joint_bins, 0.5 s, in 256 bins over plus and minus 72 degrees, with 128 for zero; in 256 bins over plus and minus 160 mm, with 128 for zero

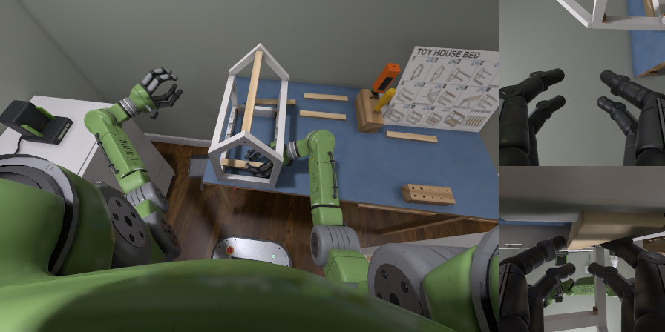R joints -4 -15 47 62 102 -120 -138, 427 48 64, -15 86 -49, -99 -17 1, 37, tips 19 -26 147, 18 27 147, -18 15 144, -18 -16 145. L joints 42 6 34 62 118 -99 -49, 615 340 233, 76 -65 0, 0 0 -100, 40, tips 18 28 146, 18 -28 146, -18 -28 147, -18 28 147. Torso joints 659. Base. Camera 94 9 725, 43 6 -90, 13 -99 0

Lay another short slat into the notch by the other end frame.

128 127 131 129 130 126 131 71 128 129 128 128 125 128 128 130 128 128 126 128 128 128 128 128 128 128 128 81 128 128 128 128 128 128 128 128 128 128 128 128 128 128 128 128
